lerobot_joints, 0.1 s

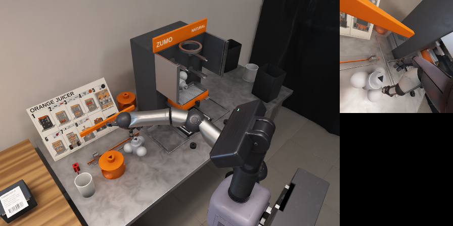R joints 114 6 56 52 92 94 -72, 626 -93 875, 0 0 -100, 34 -94 0, 56, tips 12 5 105, 20 73 106, 5 74 106, -8 34 55. Torso joints 603. Base. Camera -34 459 1775, 46 -58 -68, -78 -62 0
{"j1.pos": 113.6, "j2.pos": 5.6, "j3.pos": 56.4, "j4.pos": 52.4, "j5.pos": 92.4, "j6.pos": 94.0, "j7.pos": -71.8, "grip.pos": 69, "thumb_x.pos": 12.4, "thumb_y.pos": 5.1, "thumb_z.pos": 104.6, "index_x.pos": 20.2, "index_y.pos": 73.3, "index_z.pos": 105.7, "middle_x.pos": 5.3, "middle_y.pos": 73.7, "middle_z.pos": 105.5, "ring_x.pos": -8.4, "ring_y.pos": 33.9, "ring_z.pos": 55.3, "t1.pos": 602.8, "forward.pos": 0.0, "left.pos": 0.0, "turn_left.pos": 0.0}

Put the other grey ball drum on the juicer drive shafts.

{"j1.pos": 113.2, "j2.pos": 5.5, "j3.pos": 56.3, "j4.pos": 52.2, "j5.pos": 92.3, "j6.pos": 93.7, "j7.pos": -71.7, "grip.pos": 70, "thumb_x.pos": 12.5, "thumb_y.pos": 4.7, "thumb_z.pos": 104.6, "index_x.pos": 20.1, "index_y.pos": 73.5, "index_z.pos": 105.7, "middle_x.pos": 5.2, "middle_y.pos": 73.9, "middle_z.pos": 105.5, "ring_x.pos": -8.3, "ring_y.pos": 33.9, "ring_z.pos": 55.4, "t1.pos": 602.7, "forward.pos": 0.1, "left.pos": 0.1, "turn_left.pos": 0.0}
